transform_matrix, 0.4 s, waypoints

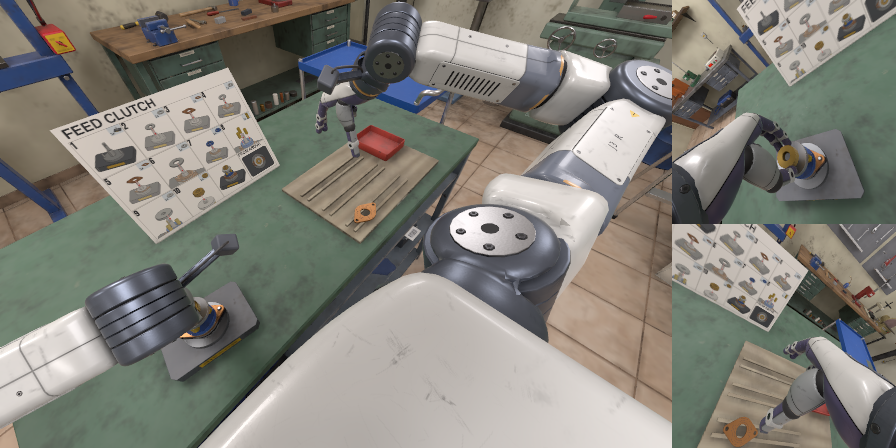R 417 -427 232, 0 0 -100, 98 -19 0, 96, tips 15 -12 123, 23 106 124, 6 106 125, -10 40 66, -21 39 60. L 399 -7 112, 0 -1 -100, -99 -12 0, 28, tips 14 -25 124, 23 -68 125, 5 -68 125, -10 -43 56, -22 -42 51. Base. Camera 100 -56 549, 41 -47 -78, -75 -66 0
right matrix: 0.190 0.982 0.000 0.417 0.982 -0.190 -0.003 -0.427 -0.003 0.000 -1.000 0.232; gripper: 0.096; thumb: 0.015 -0.012 0.123; index: 0.023 0.106 0.124; middle: 0.006 0.106 0.125; ring: -0.010 0.040 0.066; little: -0.021 0.039 0.060
left matrix: 0.117 -0.993 0.001 0.399 -0.993 -0.117 -0.007 -0.007 0.007 -0.001 -1.000 0.112; gripper: 0.028; thumb: 0.014 -0.025 0.124; index: 0.023 -0.068 0.125; middle: 0.005 -0.068 0.125; ring: -0.010 -0.043 0.056; little: -0.022 -0.042 0.051
base: 0.000 0.000 0.000

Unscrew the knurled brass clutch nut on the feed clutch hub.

right matrix: 0.190 0.982 0.000 0.417 0.982 -0.190 -0.001 -0.428 -0.001 0.000 -1.000 0.232; middle: 0.005 0.106 0.125
left matrix: 0.762 -0.647 -0.003 0.399 -0.647 -0.762 0.004 -0.006 -0.005 -0.002 -1.000 0.113; gripper: 0.013; thumb: 0.018 -0.040 0.120; index: 0.022 -0.060 0.123; middle: 0.006 -0.061 0.123; ring: -0.011 -0.043 0.056; little: -0.021 -0.041 0.052
